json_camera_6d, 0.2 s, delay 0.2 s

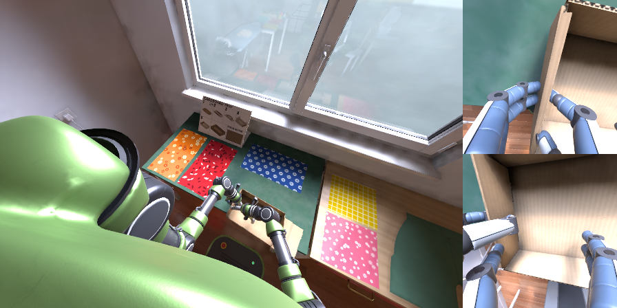R 65 351 904, -22 45 86, 86 50 -4, 125, tips 0 -68 148, 12 73 147, -12 74 147. L 14 308 967, 0 57 82, 89 37 -26, 5, tips 0 15 146, 12 -6 143, -12 -8 144. Base. Camera 1010, 0 -56 -83
{"right": {"position": [0.065, 0.351, 0.904], "rotation": [0.455, -0.735, 0.503, 0.862, 0.504, -0.043], "gripper": 0.125, "thumb": [0.000, -0.068, 0.148], "index": [0.012, 0.073, 0.147], "middle": [-0.012, 0.074, 0.147]}, "left": {"position": [0.014, 0.308, 0.967], "rotation": [0.454, -0.733, 0.506, 0.891, 0.374, -0.257], "gripper": 0.005, "thumb": [0.000, 0.015, 0.146], "index": [0.012, -0.006, 0.143], "middle": [-0.012, -0.008, 0.144]}, "base": [0.000, 0.000, 0.000]}

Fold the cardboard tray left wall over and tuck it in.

{"right": {"position": [0.060, 0.348, 0.904], "rotation": [0.455, -0.737, 0.501, 0.872, 0.484, -0.079], "gripper": 0.125, "thumb": [0.000, -0.069, 0.147], "index": [0.012, 0.074, 0.147], "middle": [-0.012, 0.074, 0.146]}, "left": {"position": [0.015, 0.307, 0.966], "rotation": [0.452, -0.735, 0.505, 0.892, 0.373, -0.255], "gripper": 0.000, "thumb": [0.000, 0.004, 0.142], "index": [0.012, 0.005, 0.137], "middle": [-0.012, 0.007, 0.135]}, "base": [0.000, 0.000, 0.000]}
